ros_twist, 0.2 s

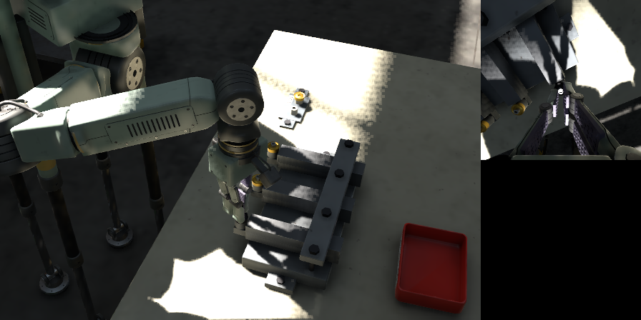R 636 -48 90, 0 0 -100, -5 -100 0, 8. Base. Camera 1134 -553 895, -50 51 -70, 72 70 0

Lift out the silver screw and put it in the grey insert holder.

twist: {linear: {x: 0.003, y: -0.011, z: 0.000}, angular: {x: 0.01, y: 0.02, z: 2.02}}
gripper: {position: 0.000}
cmd_vel: {linear: {x: 0.000, y: 0.000}, angular: {z: 0.00}}
